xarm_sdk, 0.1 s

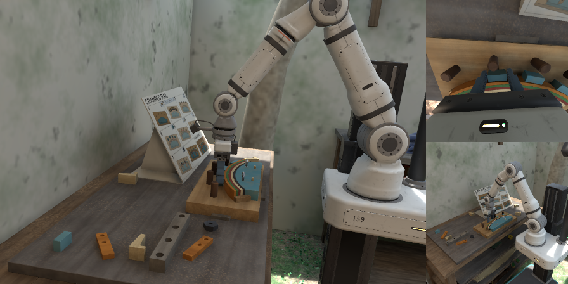R 138 -445 80, 0 0 -100, -97 -24 0, 45. Base. Camera 1165 -223 457, -94 -23 -25, -26 96 7
arm.set_servo_cartesian([138.4, -445.3, 79.8, -179.8, -0.2, -76.2])
arm.set_gripper_position(346)
base.move(0.0, 0.0, 0.0)

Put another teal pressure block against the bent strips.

arm.set_servo_cartesian([138.4, -445.3, 79.6, -179.8, -0.2, -76.2])
arm.set_gripper_position(422)
base.move(0.2, 0.0, 0.0)
